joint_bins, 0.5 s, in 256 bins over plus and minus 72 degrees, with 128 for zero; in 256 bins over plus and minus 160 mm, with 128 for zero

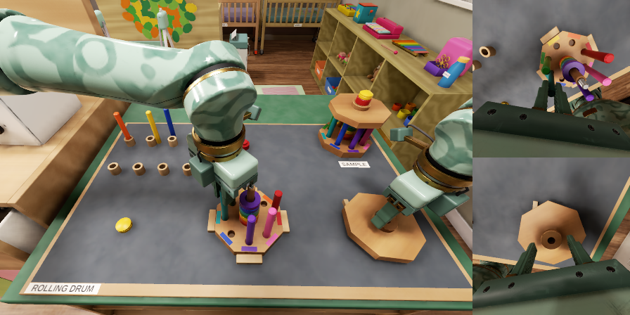R joints 125 73 -115 132 -118 100 4, 392 -302 74, 0 1 -100, 41 -91 -1, 60. L joints 120 18 -98 113 -106 97 16, 408 23 119, 0 0 -100, -75 -67 0, 13. Torso joints 225. Base. Head 0 46. Camera 197 0 439, 69 0 -73, 0 -100 0

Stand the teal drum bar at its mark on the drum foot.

128 128 128 128 128 128 128 140 127 128 127 128 127 127 129 69 128 128 128 128 128 128
